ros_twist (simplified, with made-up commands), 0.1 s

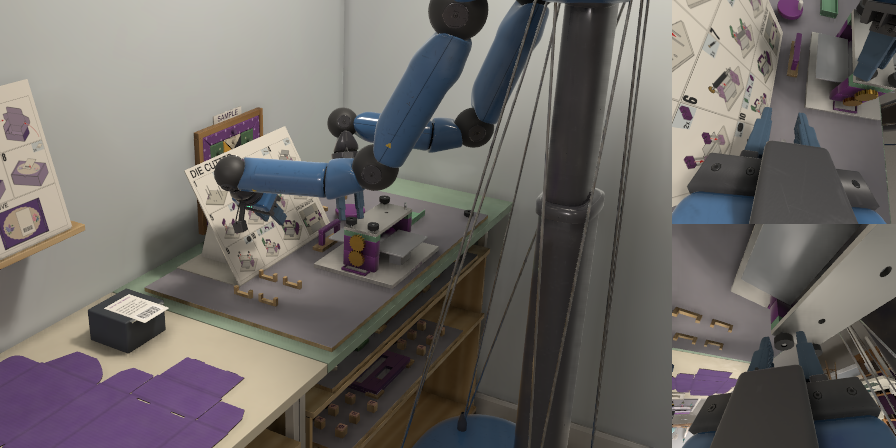R 383 83 155, -29 28 -92, -71 -71 1, 34. L 523 210 164, 0 -71 -71, -100 0 0, 34. Base. Camera -625 1845 1001, 47 -79 -39, -86 -52 1

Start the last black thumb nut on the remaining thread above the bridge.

right_twist: {linear: {x: -0.031, y: -0.121, z: 0.097}, angular: {x: -0.03, y: -0.26, z: -0.06}}
right_gripper: {position: 0.034}
left_twist: {linear: {x: 0.000, y: 0.000, z: 0.000}, angular: {x: 0.00, y: 0.00, z: 0.00}}
left_gripper: {position: 0.034}
cmd_vel: {linear: {x: 0.000, y: 0.000}, angular: {z: 0.00}}
